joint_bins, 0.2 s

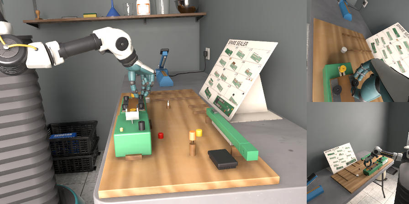R joints 8 30 95 43 -67 -22, 479 -363 96, 0 -2 -100, 92 39 -1, 24, tips 15 27 124, 24 66 125, 6 66 126, -10 40 66, -21 39 60. Torso joints 397. Base. Camera 121 -1201 315, 42 87 -27, 89 -45 -5

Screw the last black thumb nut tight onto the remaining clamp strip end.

148 132 102 168 101 53 60 128 130 128 128 126 128 128 126 128 128 128 128 128 128 128 128 128 128 128
